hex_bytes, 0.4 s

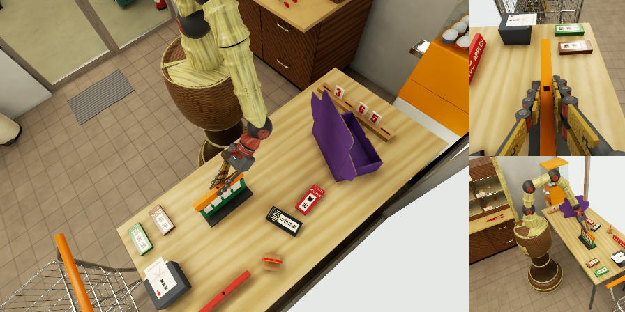R -185 886 332, -59 66 -47, -62 0 79, 17. Base. Camera 1870, -13 88 46, 99 14 0

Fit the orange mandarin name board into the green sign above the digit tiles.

7A77FC84B800800800FFC800800800
